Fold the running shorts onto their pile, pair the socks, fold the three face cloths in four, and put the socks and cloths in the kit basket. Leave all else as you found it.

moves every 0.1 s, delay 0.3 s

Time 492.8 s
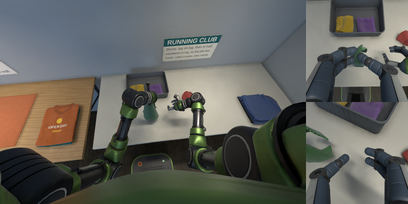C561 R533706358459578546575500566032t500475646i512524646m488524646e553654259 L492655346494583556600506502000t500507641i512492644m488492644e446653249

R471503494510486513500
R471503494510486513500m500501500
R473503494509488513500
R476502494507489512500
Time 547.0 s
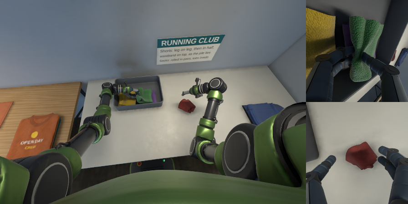C561 R567681366496594534600504501089t500446645i512552647m488552647e558652268 L467702379563577510576436512012t500515644i512486646m488486645e432636293

Lt500504500
L500498499
Lm500499500
Lt500504500i500496500m500496500
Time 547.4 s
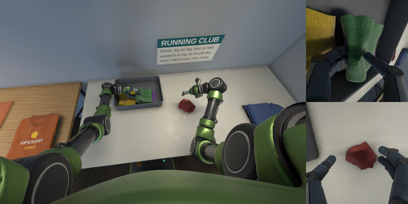C561 R567681366496594534600504501089t500446645i512552647m488552647e558652268 L467702379563577510576436512027t500523646i512479647m488479647e432636293

Li500497500m500497500
Lt500503500
Lm500499500
Lt500502500i500498500m500498500
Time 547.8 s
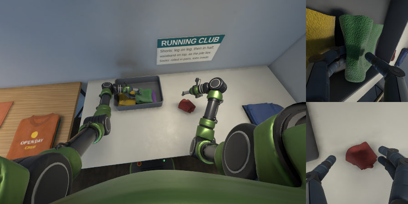C561 R567681366496594534600504501089t500446645i512552647m488552647e558652268 L467702379563577510576436512035t500526646i512474647m488475647e432636293

L500498498m500498500
hold
hold
L500499499
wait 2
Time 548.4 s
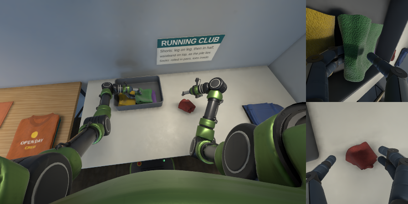C561 R567681366496594534600504501089t500446645i512552647m488552647e558652268 L467702379563577510576436512041t500530646i512471647m488471647e432637293

L494499498t500501500i500498500m500498500
L488498497t500503500i500496500m500496500
L480496497t500503500
L475492496t500504500i500497500m500497500
L473487496500500502500
L475482496500500504500i500498500m500498500
